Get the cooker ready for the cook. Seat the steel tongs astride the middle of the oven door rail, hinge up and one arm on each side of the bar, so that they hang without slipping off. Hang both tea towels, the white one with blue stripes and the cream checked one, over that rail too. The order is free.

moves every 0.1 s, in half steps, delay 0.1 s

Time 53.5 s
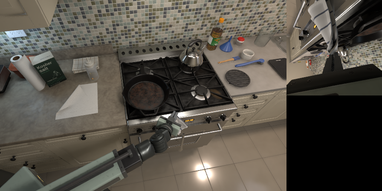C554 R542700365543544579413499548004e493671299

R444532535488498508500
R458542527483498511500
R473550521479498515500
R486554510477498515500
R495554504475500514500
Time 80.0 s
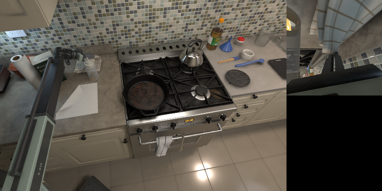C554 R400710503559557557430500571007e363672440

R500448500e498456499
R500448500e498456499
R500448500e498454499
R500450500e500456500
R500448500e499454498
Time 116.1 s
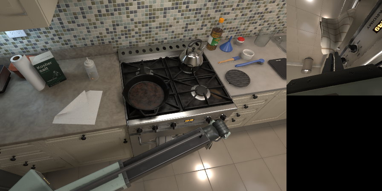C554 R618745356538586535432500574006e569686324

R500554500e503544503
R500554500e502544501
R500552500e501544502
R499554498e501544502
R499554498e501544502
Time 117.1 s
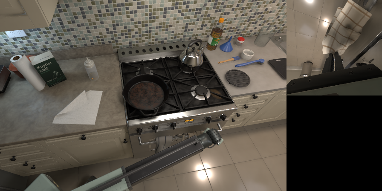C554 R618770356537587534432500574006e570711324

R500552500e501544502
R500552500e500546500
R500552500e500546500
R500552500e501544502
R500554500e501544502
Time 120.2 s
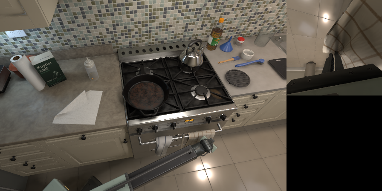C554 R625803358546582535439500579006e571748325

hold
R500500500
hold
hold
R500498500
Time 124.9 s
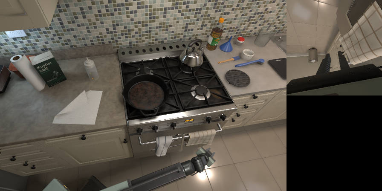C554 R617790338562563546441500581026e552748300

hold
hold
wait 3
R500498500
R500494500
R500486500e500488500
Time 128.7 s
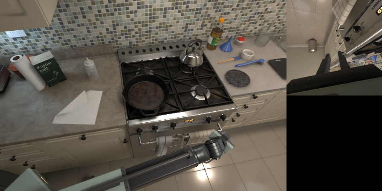C554 R617720338563561547441500581026e551680299

R500448500e500454500
R500448500e498454501
R500450500e500456500
R500450500e500456500
R500450500e500454500
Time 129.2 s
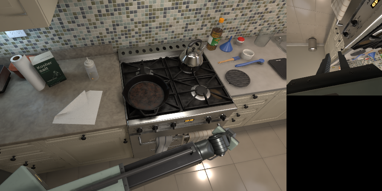C554 R617707338563562547441500581026e551667299

R500456500e501454502
R500462500e503458503
R500472500e502468501
R500480500e500480500
R500490500e500490500
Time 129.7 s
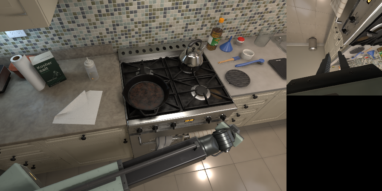C554 R617698338562563546441499581026e552656300

hold
hold
R496500501500500500534
R482500510500498500500
R463502522498496501500
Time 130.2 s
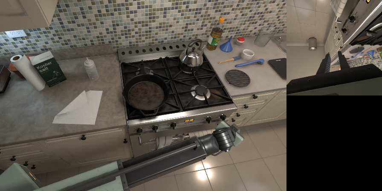C554 R617697338562563546441499581026e551655300

R437504535496494501500
R419508545497492503500
R407508551497490505500
R402508548497490505500
R397510547497490503500
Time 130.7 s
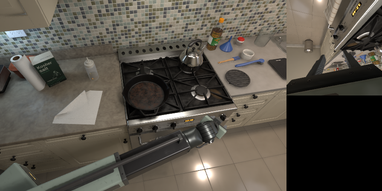C554 R597699349558565549435500576060e538655306

R395510546495490504500
R395510541495490504500
R397508541497488505500
R396508543497488505500
R396508543497488503500
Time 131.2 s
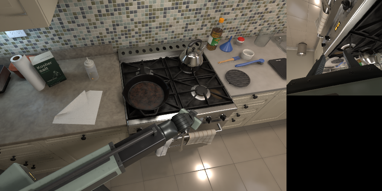C554 R570701361551569551429501570060e515655314

R395506546497488503500
R397506545497488503500
R399506547497490503500
R397504547499488502500
R397502547499488502500
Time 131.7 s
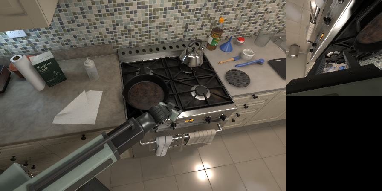C554 R542702373545571554422502563060e494655322

R400502549498488501500
R398502549498488501500
R398500549500488500500
R398500549501488502500
R398500549501486502500
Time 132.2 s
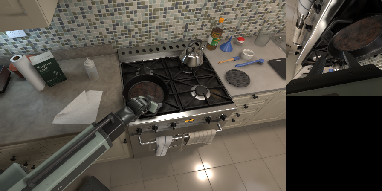C554 R515703386539572557416502554060e473655329

R397500547501486502500
R395498548500486500500
R395500546500488500500
R396500543501488502500
R395502541501486502500
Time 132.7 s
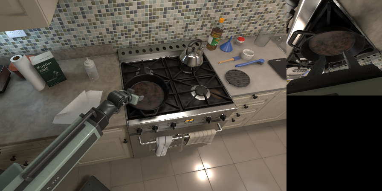C554 R487703399533572561411502545060e453655337

R395502541499486502500
R393502540499486502500
R392502538499486502500
R394502538499486502500
R394504538499488502500
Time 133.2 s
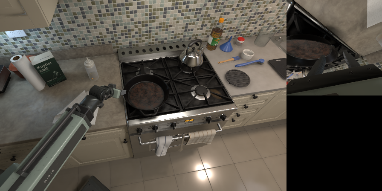C554 R459703410524573564406502534060e435655344

R392504536499488502500
R391504534497486503500
R391506532497486503500
R392506530497488503500
R391506526497488503500
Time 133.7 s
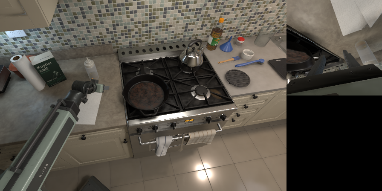C554 R431705419516575564403501523060e416655351

R394504523496488501500
R403504518498488501500
R419504514499490502500
R442502509499494502500
R460502506498496501500
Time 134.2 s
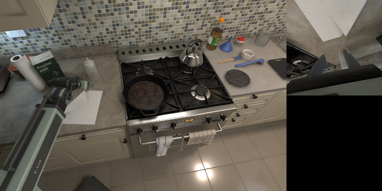C554 R406706424510576564401501514060e398655357

R480500502
R494500500
hold
hold
hold
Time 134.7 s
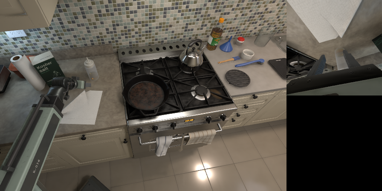C554 R402706425509577563401501513060e394655358

hold
R500502500
R500512500e502514499
R500528500e502530499
R500544500e501540502
R500554500e502546506
R500558500e502546508
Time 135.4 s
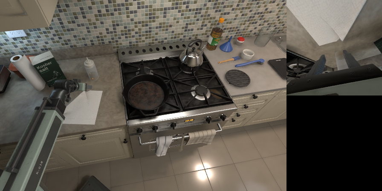C554 R402713425509577563401501513060e394660358

R500554500e502544506
R500552500e501546502
R500550500e501544502
R500552500e501544502
R500552500e501544502
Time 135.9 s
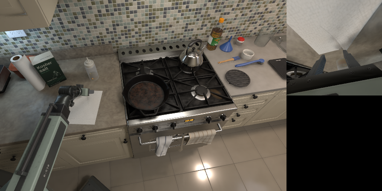C554 R402726425509578562401501513060e395672359

R500550500e500544500
R500544500e501544496
R500530500e500538492
R500514500e500518494
hold
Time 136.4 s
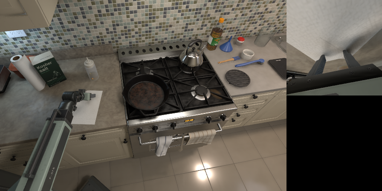C554 R402736425509577564401500513060e394684358

hold
hold
R491502513500494500500
R483502526500490500500
R477502536499488498500
R475502537499486498500
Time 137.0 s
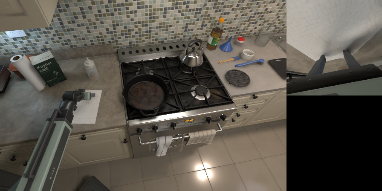C554 R400736427506576564400500510060e395685359

R474502539500486500500
R474502539500486500500
R474502539500486500500
R473502537500486500500
R478502532500488500500
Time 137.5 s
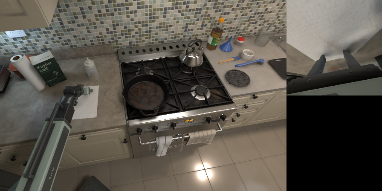C554 R394736436498577564400500497060e394685369

R483502526500490500500
R490502515
hold
hold
R499500502
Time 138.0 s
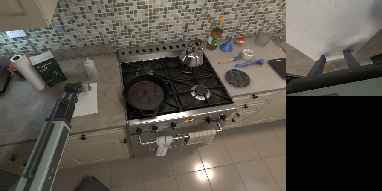C554 R391736441494577564400500491060e393685374

R499494502e499492502
R499480502e499480502
R499464502e499464502
R500450500e499458496
R500440500e500454492
R500442500e500454492
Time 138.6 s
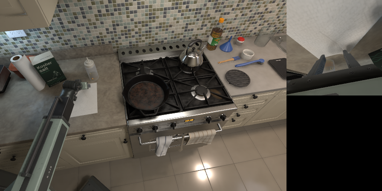C554 R390729442494576564400500491060e393678374

R500446500e501454496
R500448500e499456498
R500448500e499456498
R500448500e499454498
R500450500e500456500
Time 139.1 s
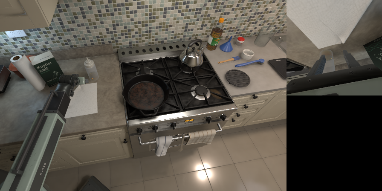C554 R390716442494575565400500491060e393666373

R500452500e501454502
R500462500e500456506
R500478500e499474504
hold
R500500500
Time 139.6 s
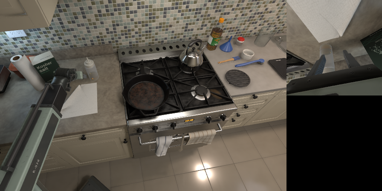C554 R390706442494577564400500491060e393655374

hold
hold
hold
hold
hold
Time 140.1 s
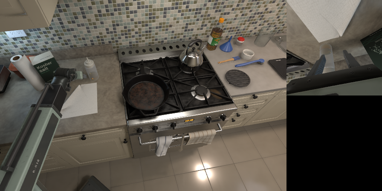C554 R390706442494576564400500491060e393655374

hold
hold
hold
hold
hold
